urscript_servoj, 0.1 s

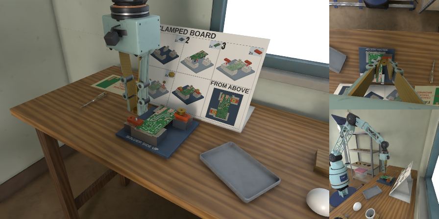R joints -11 38 92 -2 50 -162, 838 155 109, 1 -2 -100, 10 100 -2, 26. Torso joints 22. Camera 388 -218 440, 73 45 -51, 54 -84 1
servoj([-0.1979, 0.6588, 1.6134, -0.0265, 0.8659, -2.8313])
rq_move(218)
set_torso([0.022])

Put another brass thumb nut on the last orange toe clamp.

servoj([-0.1999, 0.6762, 1.6148, -0.0063, 0.8521, -2.8925])
rq_move(226)
